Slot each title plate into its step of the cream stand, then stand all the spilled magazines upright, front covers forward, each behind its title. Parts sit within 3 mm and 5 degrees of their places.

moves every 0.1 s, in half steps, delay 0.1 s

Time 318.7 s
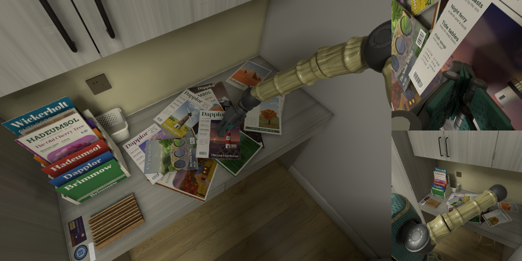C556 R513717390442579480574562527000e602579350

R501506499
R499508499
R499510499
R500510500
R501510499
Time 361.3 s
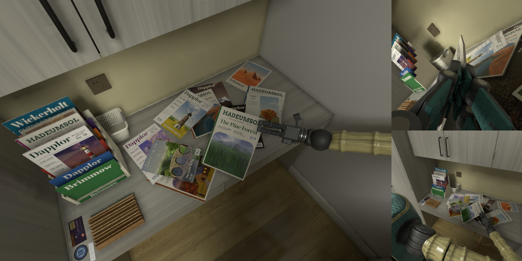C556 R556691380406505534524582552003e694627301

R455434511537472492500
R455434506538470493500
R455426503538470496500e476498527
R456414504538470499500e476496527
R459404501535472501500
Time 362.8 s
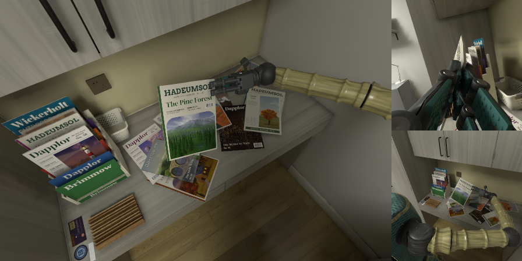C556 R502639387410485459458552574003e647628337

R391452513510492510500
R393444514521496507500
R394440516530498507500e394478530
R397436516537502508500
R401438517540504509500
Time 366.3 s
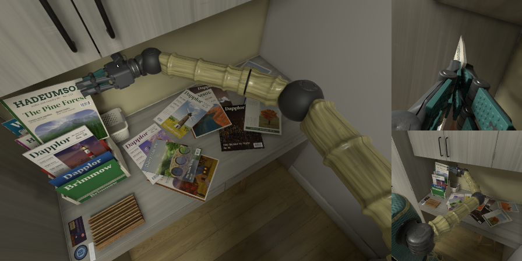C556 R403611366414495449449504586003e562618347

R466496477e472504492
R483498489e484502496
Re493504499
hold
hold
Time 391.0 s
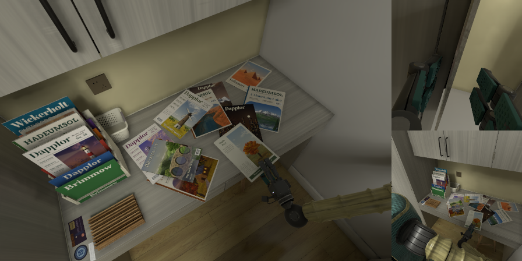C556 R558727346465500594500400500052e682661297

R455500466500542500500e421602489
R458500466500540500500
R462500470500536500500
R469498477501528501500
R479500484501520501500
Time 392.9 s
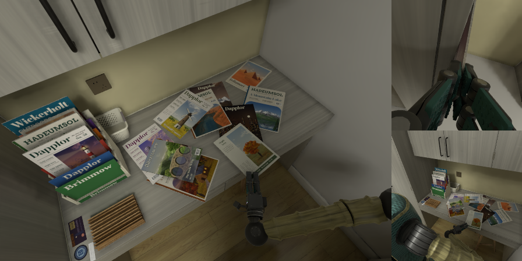C556 R545727336508500600500400501003e655692293

hold
R500478497506500500500e503498497
R500456497513500501500e506494503
R504440499516496501500e513484510
R510436501517490503500e525470514
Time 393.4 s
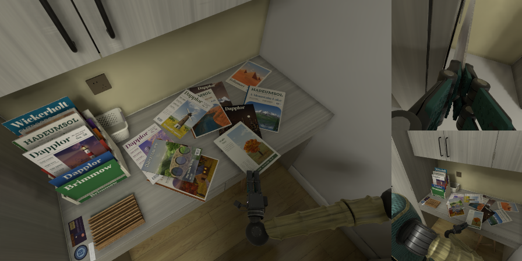C556 R545723336507497600500400497003e655691293

R524454507513478501500e555444513
R540478511508466500500
R548492511506458500500
R552498513503456500500
R552500516500456500500
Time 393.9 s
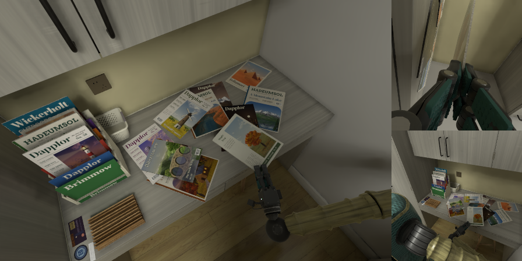C556 R553713338483488598504401489003e672673297

R551500517500454500500
R548502520500454500500e566398487
R545504523500454500500
R541504527500456500500
R537506531500456500500
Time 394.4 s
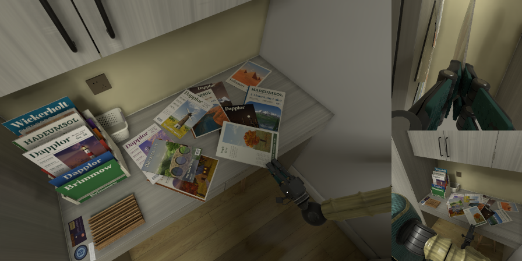C556 R566713343443488581508401492003e692644295

R533506535500454497500
R531508540500454497500
R530508538499458499500
R527510535499460499500
R521516530499466496500
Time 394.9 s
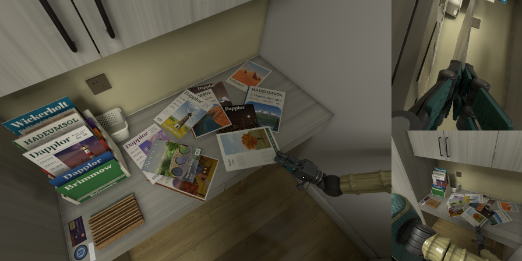C556 R575715352414490549509401496003e697629295

R517524523499476493500e494508506
R511534514499486493500
R504540507497494492500
R499538501499500493500
R500530500500500494500
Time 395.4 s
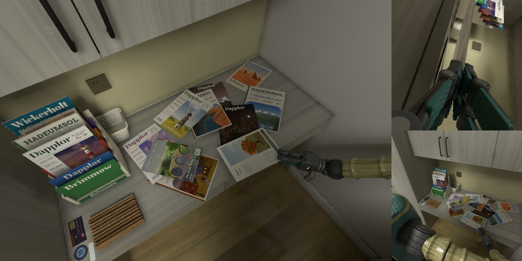C556 R579723357405497530503400500003e696630297

R499516499500500497500
hold
hold
R500498500
R500498500500500500540
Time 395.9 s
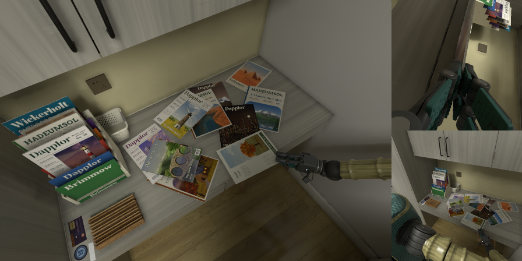C556 R579727357405500530500400500003e695632298

R500498500500500500540
R499498499500500500540
R499500499500500500537
hold
hold
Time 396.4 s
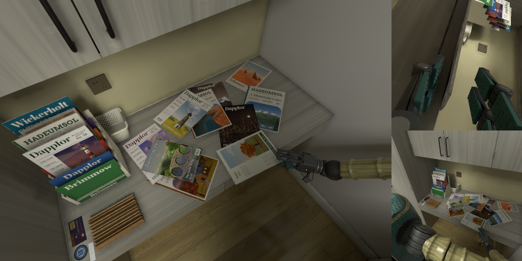C556 R579727358405500530500400500052e695632298

R496498499500502500500
R483498492500510500500
R466498483500518500500
R448498470500528500500
R435498463500538500500e493540490
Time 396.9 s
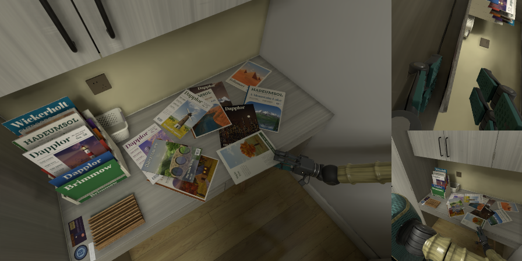C556 R574727355408500539500400500052e695633298

R426498460501542501500e486558492
R426500458500544500500e475570497
R424500458500544500500e465582499
R424500458500544500500
R425500456500544500500
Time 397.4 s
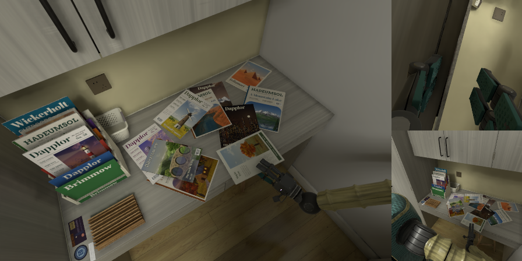C556 R554727344430500571500400500052e689649296

R426500458500544500500
R432500460500542500500e425612487
R439500465500536500500e426604480
R455498472500526500500
R470498482501518501460
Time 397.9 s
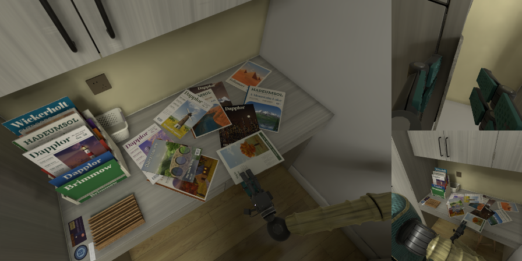C556 R536727334460500592500400500052e671677294

R484500493501510501460
R494500497500502500460
R500498500500500500469
hold
hold
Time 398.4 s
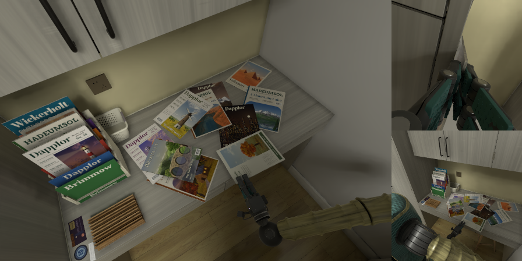C556 R534727332466500594500400500003e665684293

hold
hold
R504480499497498508500
R510460499494498517500
R516440501489496525500e534466503
R521426501487494533500e544456501
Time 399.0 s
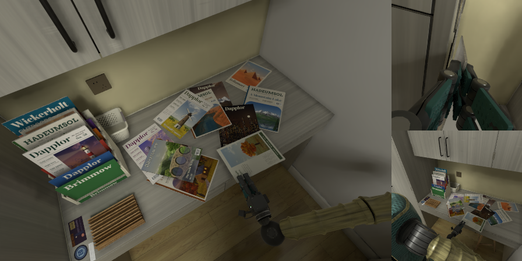C556 R535723332465501594507400504002e667682294

R530416501484494538500e552442501
R538412507482494541500e557430503
R544412513482494541500e562416503
R549412516482494541500e565406500
R555414521480494540500e566392496
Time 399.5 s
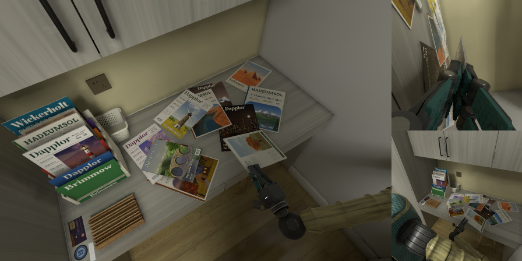C556 R544701334459505591541412523002e682664294

R557418528480494540500
R548418542482496535500
R535416555484496530500
R523416565489496525500
R513418569490498521500
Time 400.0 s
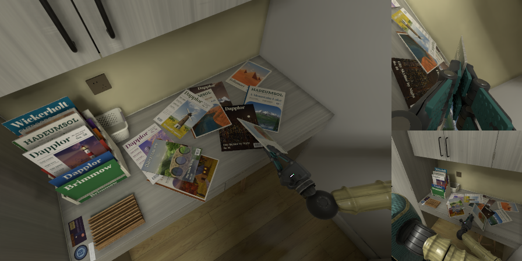C556 R557678344452508587566438542002e698632294

R507420572490498518500
R500422574492494517500
R477430571499484510500
R453442566504474501500
R432466554513468493500e483530520
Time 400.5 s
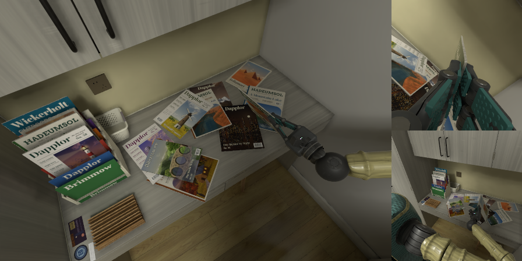C556 R557657363444508583571454552002e701616293

R419486538517464486500e473550527
R415498528520462483500
R415498525521462482500
R414500524521462482500
R415500523521462482500
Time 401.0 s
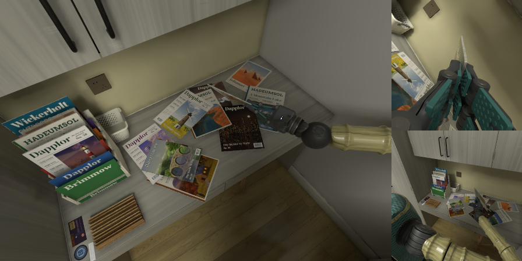C556 R537652375420506560545439565002e694626301

R425500521517468483500
R435498520513472487500
R438496517511474489500
R439494516510476490500
R441488517506478492500
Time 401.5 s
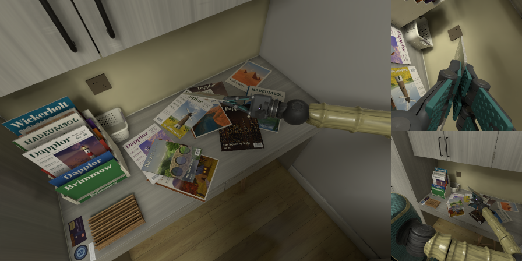C556 R517651381407510535516426566002e681629315

R441486517501478493500
R436482518500476494500e439476552
R418472525494470494500e418480562
R404460531486466494500e395480571
R398452531477468497500e387480568
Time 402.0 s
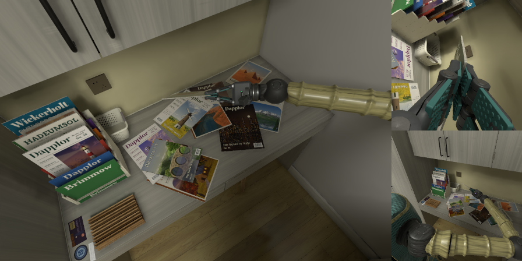C556 R499646386402516510495427568002e663623330

R402444530472474500500e387480559
R411440527467478501500e391482549
R418440525463480503500e395488540
R422442524460484503500e394492535
R422442524460484503500e391492530
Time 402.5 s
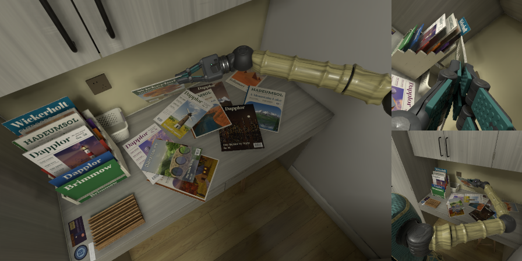C556 R474632395404515478474449582002e632618345

R424440523460484503500e387494525
R422438524460484503500
R422440524460484503500
R424440523462484504500
R432448520466486503500
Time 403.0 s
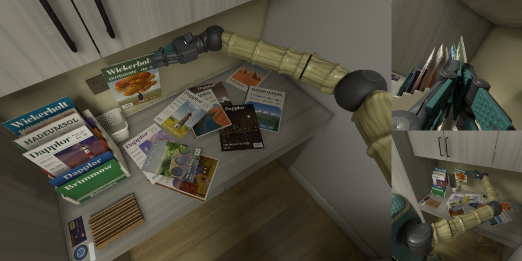C556 R453615402409501458458483589002e600615351

R445458516472488503500
R462468510480492503500
R477480506487496501500
R490490504
R497496500497500503500
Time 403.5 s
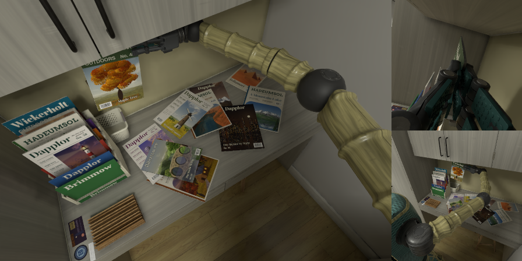C556 R440605406414490449449503586002e575612350

hold
hold
hold
hold
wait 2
R484500490499500501500
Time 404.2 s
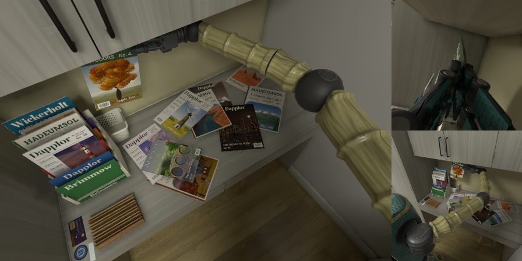C556 R439605406414489450449504586002e574612350

R469502483497500503500
R458502477497500503500
R456498476e475510494
R459496473e476510496
R460498475
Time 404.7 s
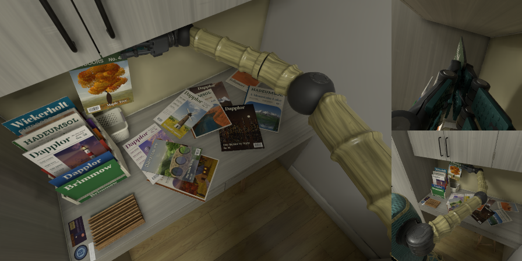C556 R430605401415487450449504586002e569613349

R456500473
R449500469
R443500466
R439500462
R436502459
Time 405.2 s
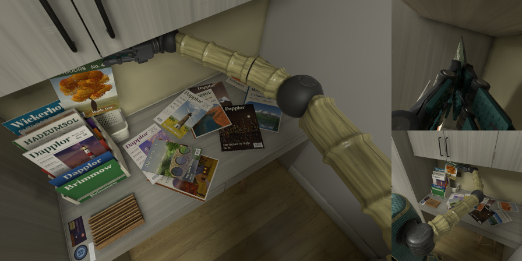C556 R417606393415487449449504586002e561613348

R434506459e452510486
R431506459e451512482
R428508456e446508480
R432506458e449504480
R441506463e455504480
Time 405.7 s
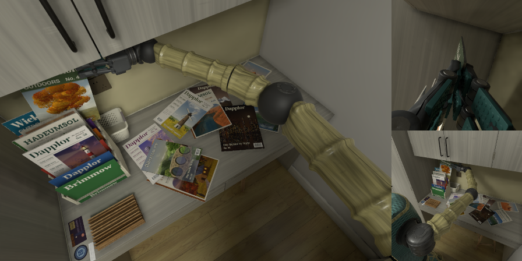C556 R398608382415487449449504586002e548615343

R455504472e462504484
R467500479e476502487
R483498489e487502493
hold
hold
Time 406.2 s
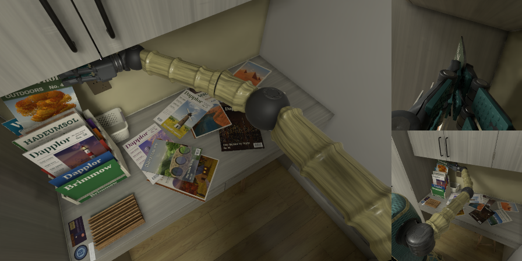C556 R388608376414487450449504586002e539615339

hold
hold
R499516501
R497536503
R497546503
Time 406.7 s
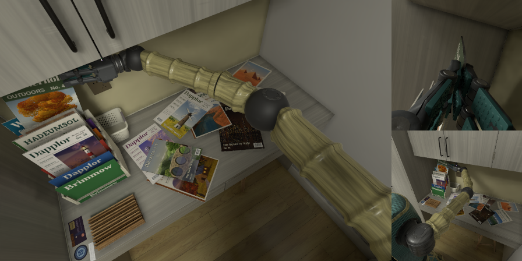C556 R388611377415487450449504586002e538615339

R499546499
R500542497
R499540496
R493540493503500497500
R487540490503500494500
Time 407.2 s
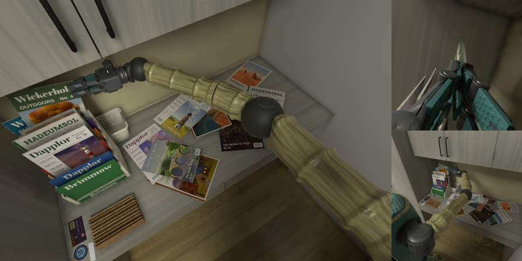C556 R388624376414488450449504586002e536621337

R489534492503500494500
R492528492504500496500
R497514494
R500502497500500500500
hold
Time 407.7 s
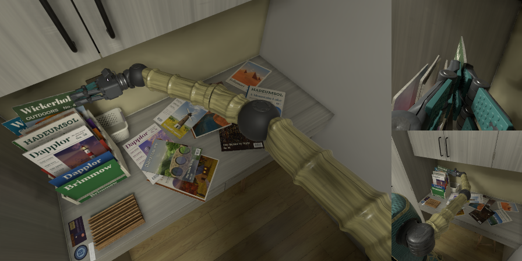C556 R386631375414493449449504586002e534623336

R499498499
hold
hold
R501504499
R501508499
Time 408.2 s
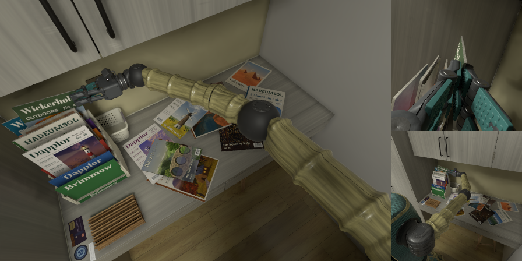C556 R386631375414493449449504586002e534623336

R500510500
R499510499
R499510499e500512494
R500510500e500512494
R500510500e496508496
